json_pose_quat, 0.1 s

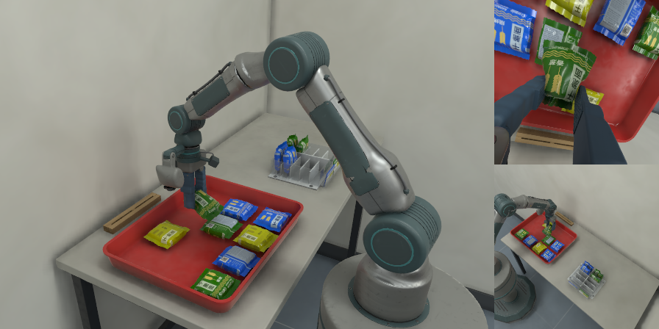R 603 -16 109, -8 10 -99, -13 99 11, 46. Base. Camera -73 763 770, 47 -75 -46, -84 -54 2
{"arm": {"position": [0.603, -0.016, 0.109], "rotation": [0.036, 0.068, -0.996, -0.051], "gripper": 0.046}, "base": [0.000, 0.000, 0.000]}

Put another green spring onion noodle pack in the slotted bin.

{"arm": {"position": [0.585, -0.079, 0.118], "rotation": [-0.034, 0.070, -0.996, -0.052], "gripper": 0.045}}
